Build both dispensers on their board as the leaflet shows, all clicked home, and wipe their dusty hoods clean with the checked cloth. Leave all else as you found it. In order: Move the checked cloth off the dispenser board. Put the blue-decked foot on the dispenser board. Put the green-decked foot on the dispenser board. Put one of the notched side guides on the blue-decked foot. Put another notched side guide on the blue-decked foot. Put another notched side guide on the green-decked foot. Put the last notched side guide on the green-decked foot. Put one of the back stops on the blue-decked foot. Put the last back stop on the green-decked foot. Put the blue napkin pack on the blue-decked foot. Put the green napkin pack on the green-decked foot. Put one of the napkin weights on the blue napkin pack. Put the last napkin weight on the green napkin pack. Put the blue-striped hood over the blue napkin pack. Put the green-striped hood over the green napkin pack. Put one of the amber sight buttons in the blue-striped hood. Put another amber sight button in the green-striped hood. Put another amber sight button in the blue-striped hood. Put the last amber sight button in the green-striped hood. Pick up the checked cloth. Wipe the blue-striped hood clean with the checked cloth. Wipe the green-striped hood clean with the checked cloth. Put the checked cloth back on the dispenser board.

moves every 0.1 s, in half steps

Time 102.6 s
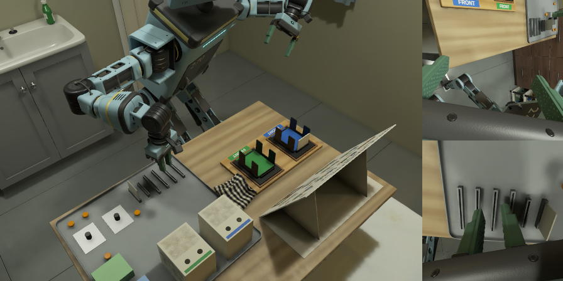C544 R455729458500600500445500417022e389680497 L563693581457568441425437482110e599695678

R377512462500534500500
R391510467501532502500
R418506475501524502500
R446504484500516500500e483502521
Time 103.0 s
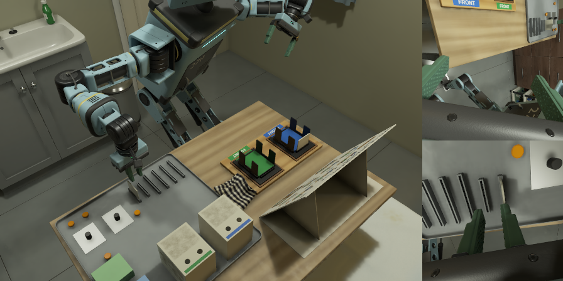C544 R432731451500600501427501431022e380677507 L563693581457568441425437482110e599695678

R475502493
R493500496
R502500499499500502500
R502500499
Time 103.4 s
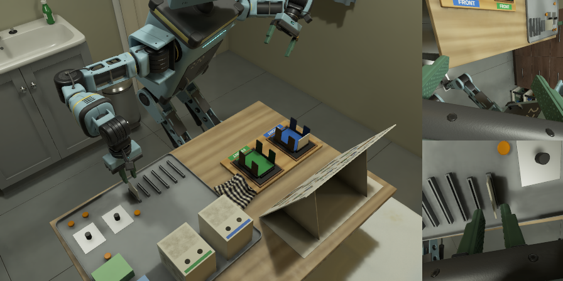C544 R428732449500600501425501434022e379678508 L563693581457568441425437482110e599695678

R500500500
hold
hold
R500512500
R501526502
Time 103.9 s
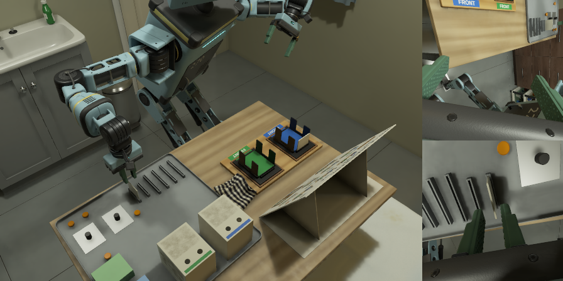C544 R429732449499600500425500434022e379678508 L563693581457568441425437482110e599695678

R501542502502500499500
R500550500
R500552500
R500548500
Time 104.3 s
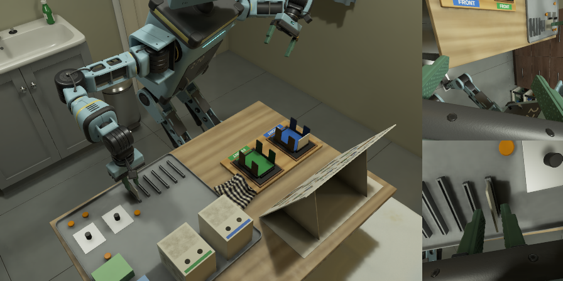C544 R429742450500600501425501434022e380678508 L563693580457568441425437482110e599695678

R498536501e501508498
R500524500
hold
R500504500
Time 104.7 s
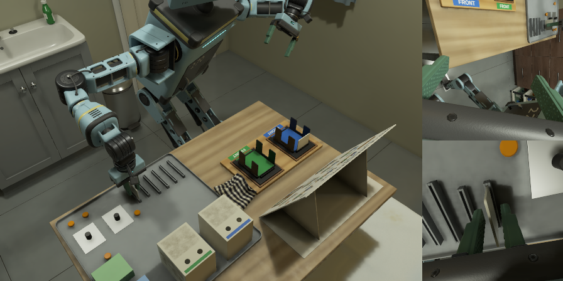C544 R429748450500600501425501434022e380679507 L563693580457568441425437482110e599695678

hold
R500500500500500500478
hold
hold
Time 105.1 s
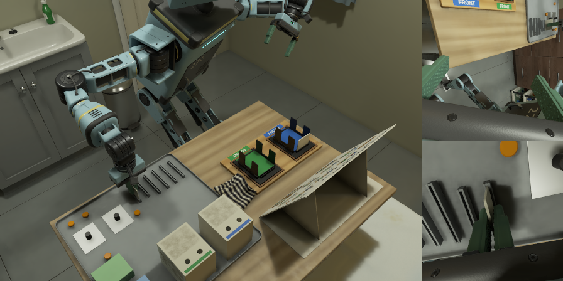C544 R429748450500600501425501434003e380679507 L563693581457568441425437482110e599695678

hold
hold
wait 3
R501478502
R505456503500498500500
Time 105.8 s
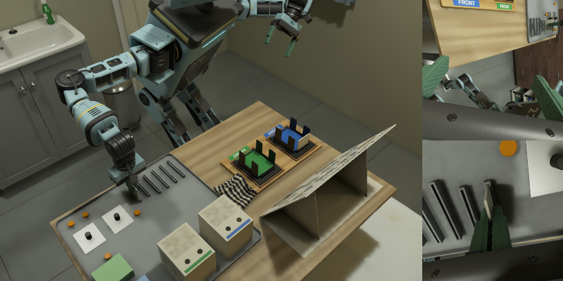C544 R429745450500600501425500434002e380679507 L563693580457568441425437482110e599695678

R522440504499492498500
R546436508499484498500
R580446511498472499500
R611460516498460499500e542512451
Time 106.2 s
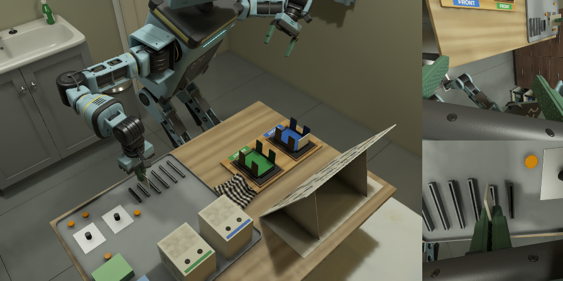C544 R441733452501600500437500423002e382678505 L563693581457568441425437482110e599695678

R628470520499452498500e556516440
R637470521499450496500
R636474524499450496500
R635472522499450496500
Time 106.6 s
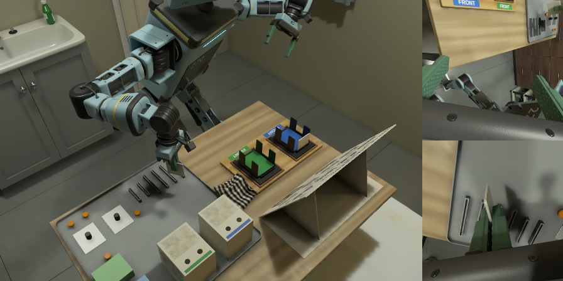C544 R466728456503600500465501406002e396681491 L563693580457568441425437482110e599695678

R637472521499450496500
R635474522499452496500
R636474524499450496500e615502453
R636472524501450496500e622498461
